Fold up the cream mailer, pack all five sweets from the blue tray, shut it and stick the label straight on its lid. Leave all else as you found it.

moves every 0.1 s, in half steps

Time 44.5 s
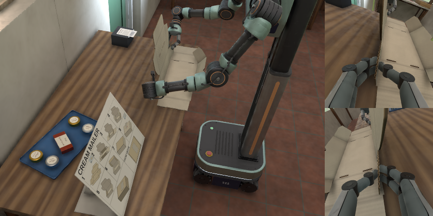C544 R528774670482555419408520534000t500492645i512507646m488506646e611719691 L510775579516555582598480494000t500505645i512492646m488490646e576717531

R512504495505532494500t500513494i500485492m500487494 L520494506493464496500t500488495
R510502494506532492500t500512494i500486492 L516494508493462496500t500489495i500517491m500511496
R514500487508540493500m500488495 L521494511492456498500
R523498478511552497500i500487493 L531492514490448502500i500516491m500510496
R532496469513558498500t500512495 L542490520489442503500
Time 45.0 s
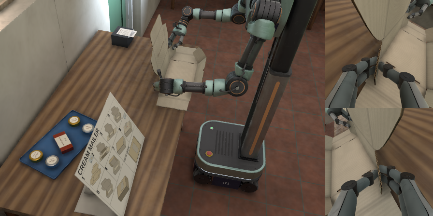C544 R531774668459563434427521565000t500492645i512506645m488507646e631724688 L514774580487563577592479532000t500505645i512492646m488490646e600724525

R530494459512556499500 L541490529489444503500
R523494456509550500500 L536490535491450504500
R511494454506534501500 L527490539494466503500
R505496453504520500500 L523492542496480503500t500489495m500507497
R497498453502512501500m500491496 L517494541499488502500
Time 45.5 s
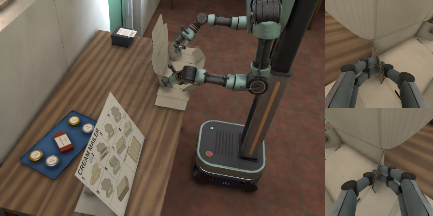C544 R536772659440568458456515588000t500490646i512509645m488504646e649726671 L522772587460568561574485565000t500507646i512488646m488493645e623727535

R496500455502508501500 L512496542499492502500t500487494i500519492m500504499
R495500466500504500500t500517491i500486495m500490495 L509496534t500484491i500516495m500508496
R495500475498498499500 L507496522502502501500
R491502486496488500500 L505498498
R488502493495478502500 L504500475505506498500
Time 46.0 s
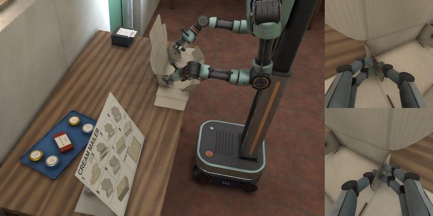C544 R535772655437569463461513591003t500491646i512515647m488507646e649727662 L523772590455569557569487571004t500505645i512480648m488489646e627727542

R474504493495468502500 L504500450505502498500
R459504492496464500500 L504500432504496500500
R442504485496460500500i500485495 L506500420504490500500i500518494
R430504474497458501500 L505500417504484500500i500515495m500511496
R426504461497456501500t500514493i500488496 L511500420504480502500
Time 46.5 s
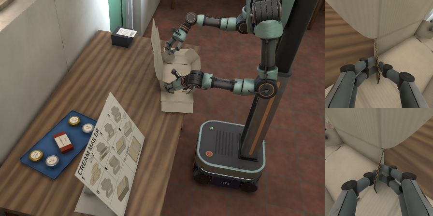C544 R525772653449567446439516578000t500492645i512510646m488506646e630727669 L524772575452567556565484575000t500504644i512488647m488490646e629722521

R429502451497458501500 L518500431502480501500i500511496m500512495
R441500449498466499500 L523500444502478501500
R451500447498472499500 L523500456502478501500
R466500457500480500500i500491496m500487494 L520498470499482502500
R477500470500486500500 L515498481500488500500
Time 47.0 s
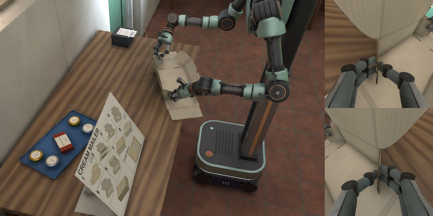C544 R509772639469566432417517554000t500493645i512508646m488507646e604722666 L528773559441566546549483586000t500504644i512489647m488489646e637715508

R490500484 L509498491500492500500
R497502494
hold
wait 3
L500500500
hold
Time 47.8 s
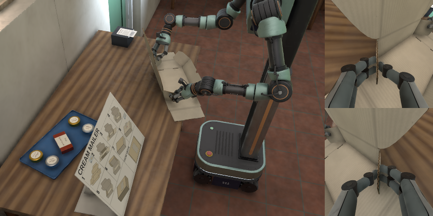C544 R507772637471566431416517551000t500493645i512508646m488507646e601720665 L529773557439566544546483587000t500504644i512488647m488489646e638714508

hold
L499500502t500488494m500513494
R504502500 L504500502
R509502500500500500500 L510500503
R512502502 L516500504
R515500501500498500500 L519500503500498500500
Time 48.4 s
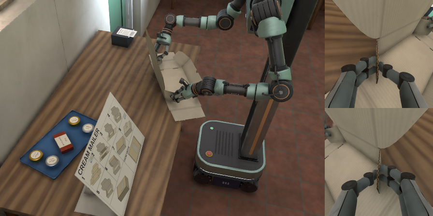C544 R508773637472566431416517551000t500493645i512508646m488507646e602721665 L531773558439566544545483587000t500504644i512489647m488489646e639714508

R514500503m500486494 L517498502
hold
hold
R502500501
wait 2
Rt500507497i500495498m500492497 Lt500493497i500506498m500508497
Rt500501500i500499500m500499500 Lt500499500i500501500m500501500
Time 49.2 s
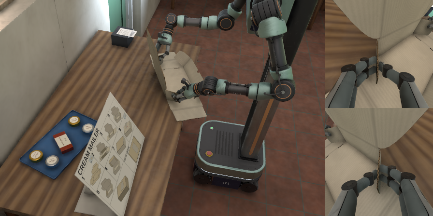C544 R510773637472566431415517550000t500492645i512508646m488507646e603721665 L533773558439566544545483588000t500504644i512489647m488489646e641713508

Rt500499500i500501500m500501500 Lt500501500i500499500m500499500
Rt500498500i500503500m500503500 Lt500503500i500497500m500497500
Rt500497500i500504500m500504500 Lt500504499i500496499m500497499
Rt500493500i500507500m500508500 Lt500510500i500493500m500493500
Rt500485500i500514500m500515500 Lt500518500i500487499m500485500
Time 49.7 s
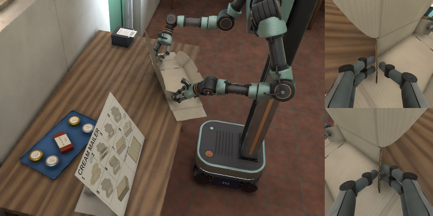C544 R510773637472567431415517550008t500488645i512513647m488512647e603721665 L532773558439566544545483588008t500510644i512484647m488485646e641713508

Rt500483500i500515500m500516500 Lt500519501i500486500m500485501
Lm500491500
Li500496500m500497500
hold
hold
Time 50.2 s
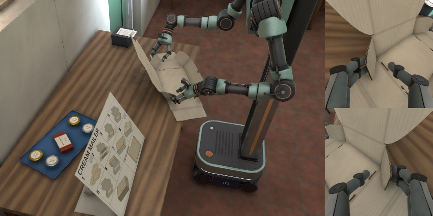C544 R510773637472566431415517550039t500471645i512528647m488528647e603721665 L533773558439566544545483588040t500529645i512471647m488472647e641713508

hold
hold
R503492506 L508492497
R510480519 L520482488
R514470530 L528472481
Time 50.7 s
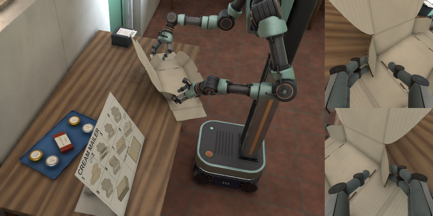C544 R511771640472567431415517550040t500471645i512528647m488528647e604722666 L535771556439566544545483588040t500529645i512471647m488472647e642711505

R516466533 L531466480
R535472532499490511500 L534472482496514503500
R572484527499472529500 L541488486486542504500
R601486519498458542500 L549500485481566506500
R614476506495452547500 L553500485481576506500
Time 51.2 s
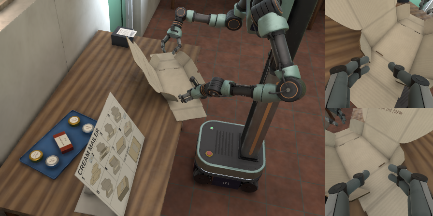C544 R527765646474560425405498531040t500471645i512528647m488528647e617725673 L545767552454570555571493570040t500529645i512471647m488472647e638696487

R612466489495452547500 L553498481484578505500
R611466475495452547500 L554500479486578504500
R605480463496452550500 L544500480489566503500
R598506452495452552500 L525498491496536503500
R582538451495456549500 L509498500499510502500
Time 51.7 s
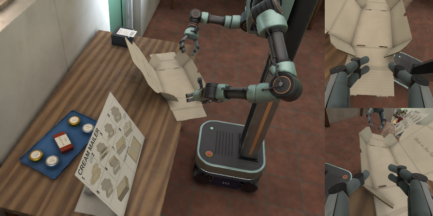C544 R553761637484549414411456492040t500471645i512528647m488528647e640727675 L556767548482574565596500527040t500529645i512471647m488472647e625684475

R564572452496460543500
R538578457498472530500
R513552462501486516500
R499528463
R497518462 L500498500
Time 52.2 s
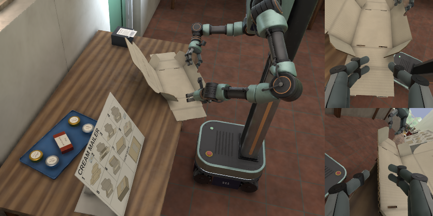C544 R560775626490545411423440478040t500471645i512528647m488528647e641728665 L556768548482574565596500527040t500529645i512471647m488472647e626684475

R498514470
hold
hold
R501498503
hold
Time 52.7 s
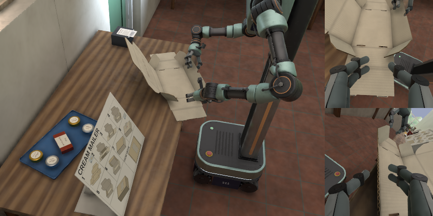C544 R560776623490545411423440478040t500471645i512528647m488528647e640728661 L556767548482574565596500527040t500529645i512471647m488472647e625684475

hold
hold
L504498502
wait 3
Rt500505500i500494500m500495500
hold
Rt500505500i500494500m500495500
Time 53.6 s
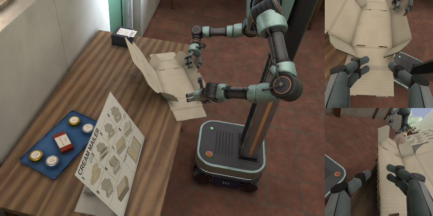C544 R559776623490545411423440478032t500475645i512524647m488524647e640728661 L556767548482574565596500527040t500529645i512471647m488472647e625684475

Rt500505500i500494500m500495500
Rt500505500i500494500m500495500
Rt500505500i500494500m500495500
Rt500505500i500494500m500494500
Rt500505500i500494500m500494500
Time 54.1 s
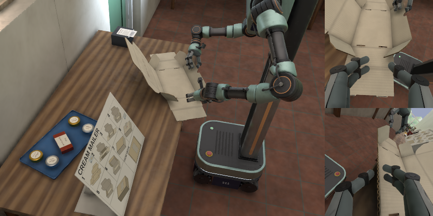C544 R559776623490545411423440478017t500482645i512515647m488517647e640728661 L556767548482574565596500527040t500529645i512471647m488472647e625684475

Rt500505500i500494500m500494500
Rt500505500i500494500m500494500
Rt500505500i500494500m500494500
Rt500505500i500494500m500494500
Rt500505500i500495499m500494499
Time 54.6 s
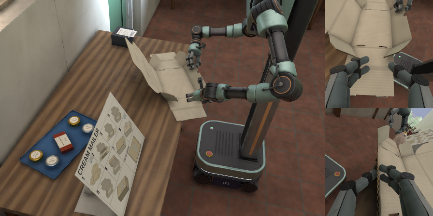C544 R559776623490545411423440478001t500489646i512508647m488508647e640728661 L556767548482574565596500527040t500529645i512471647m488472647e625684475

Rt500505500i500498499m500495499
Rt500508496i500492496m500494497
Rt500517490i500485492m500487493
Rt500524484i500478488m500480489
Ri500479489m500481490
Rt500523486
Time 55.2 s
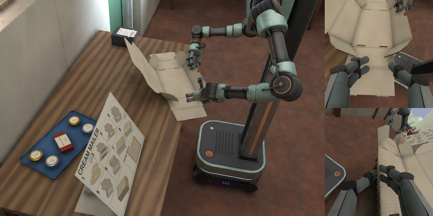C544 R559776623490545411423440478000t500492644i512506646m488506646e640728661 L556767548482574565596500527040t500529645i512471647m488472647e625684475

R498496499502500488500
R487490495506500463500
R477486492510498442500
R472486492513498437500
R474490493511498440500
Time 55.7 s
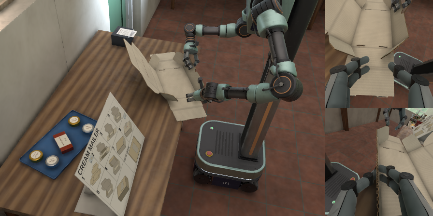C544 R556775621507551414407471475000t500492644i512505646m488506646e628727658 L556767548482574565596500527040t500529645i512471647m488472647e625684475

R476494494510498442500
R480498496508500450500 L501504512
R485500499506500463500i500482490 L491518534500502500500
R493504501504500475500 L483530554
R497504501502500488500 L482526568
